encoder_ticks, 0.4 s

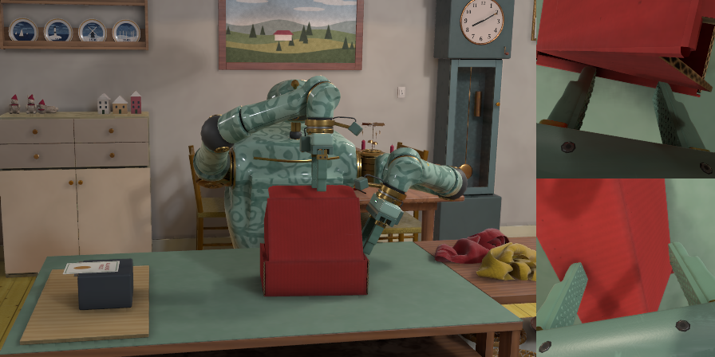R joints 132 7 -82 63 155 -138 27, 574 -17 243, 10 -2 -100, 99 -8 10, 76. L joints 106 30 -74 82 137 -106 -8, 589 95 96, -4 -42 -90, -100 10 0, 54. Torso joints 168. Base. Camera 2117 -384 545, -97 16 -18, 16 99 1
3549,2124,1110,2765,3817,482,2350,76,3253,2385,1211,2985,3606,844,1957,54,168,0,0,2048

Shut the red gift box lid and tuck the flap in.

3540,2130,1119,2783,3810,481,2363,76,3242,2385,1212,2987,3596,851,1950,54,168,0,0,2048
